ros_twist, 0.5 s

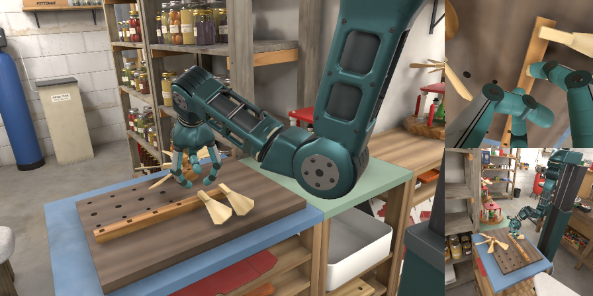R 429 162 885, 11 -2 -99, -99 11 -11, 35, tips 0 29 107, 21 12 153, -21 12 153. Base. Camera -216 317 1213, 88 -30 -36, -35 -94 -6

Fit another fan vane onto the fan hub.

twist: {linear: {x: -0.063, y: -0.013, z: -0.025}, angular: {x: 0.01, y: -0.06, z: 0.50}}
gripper: {position: 0.035}
thumb: {thumb_x: 0.000, thumb_y: 0.000, thumb_z: 0.000}
index: {index_x: 0.000, index_y: 0.000, index_z: 0.000}
middle: {middle_x: 0.000, middle_y: 0.000, middle_z: 0.000}
cmd_vel: {linear: {x: 0.000, y: 0.000}, angular: {z: 0.000}}
